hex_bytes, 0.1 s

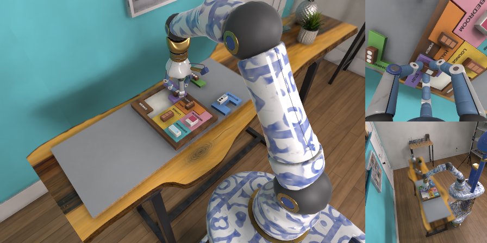R -23 592 643, -1 100 2, -76 0 -65, 16, tips 0 -15 144, 14 8 144, -14 8 144. Base. Camera 658, -1 77 64, 100 2 0

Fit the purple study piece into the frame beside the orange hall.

800800800800800800FE0800800800800800800800800800800800800
